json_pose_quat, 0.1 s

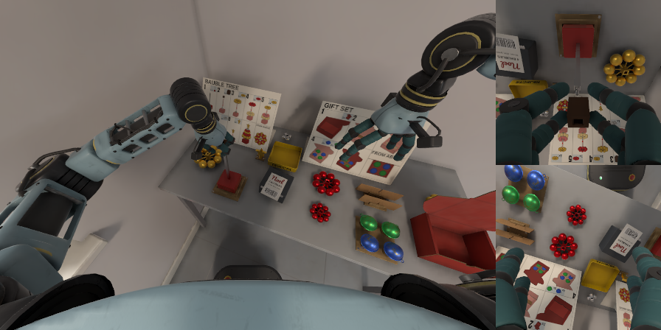R 394 -301 388, 0 0 -100, 0 100 0, 112, tips 19 -66 131, 19 66 131, -19 66 131, -19 -66 131. L 491 91 292, 29 -11 -95, 35 94 0, 18, tips 19 17 131, 19 -17 131, -19 -18 132, -19 18 131. Base. Head 0 54. Camera 126 -1 701, 58 0 -81, 0 -100 0
{"right": {"position": [0.394, -0.301, 0.388], "rotation": [0.001, 0.000, -1.000, -0.001], "gripper": 0.112, "thumb": [0.019, -0.066, 0.131], "index": [0.019, 0.066, 0.131], "middle": [-0.019, 0.066, 0.131], "ring": [-0.019, -0.066, 0.131]}, "left": {"position": [0.491, 0.091, 0.292], "rotation": [0.153, 0.173, 0.973, -0.028], "gripper": 0.018, "thumb": [0.019, 0.017, 0.131], "index": [0.019, -0.017, 0.131], "middle": [-0.019, -0.018, 0.132], "ring": [-0.019, 0.018, 0.131]}, "base": [0.000, 0.000, 0.000], "head": [-0.001, 0.948]}

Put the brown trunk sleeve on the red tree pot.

{"left": {"position": [0.489, 0.090, 0.279], "gripper": 0.019, "middle": [-0.019, -0.007, 0.128], "ring": [-0.019, 0.007, 0.128]}}
